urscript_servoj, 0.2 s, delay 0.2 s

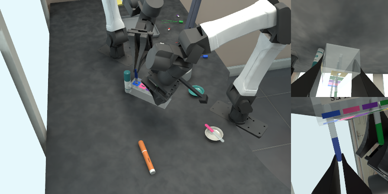R joints 73 -19 129 7 134 20, 265 3 195, 85 41 -33, -43 90 1, 9. L joints 38 -14 122 49 65 -36, 246 95 109, 3 -56 -83, 98 16 -8, 50. Camera 800 495 768, -55 -47 -69, -64 77 -1
servoj([1.2732, -0.3342, 2.2547, 0.1281, 2.3354, 0.3522]) # right
rq_move(225) # right
servoj([0.6568, -0.2369, 2.1212, 0.8498, 1.1327, -0.6320]) # left
rq_move(86) # left

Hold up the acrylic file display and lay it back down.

servoj([1.2794, -0.3349, 2.2963, 0.0661, 2.3519, 0.3521]) # right
rq_move(255) # right
servoj([0.6555, -0.2355, 2.1211, 0.8533, 1.1431, -0.6320]) # left
rq_move(120) # left
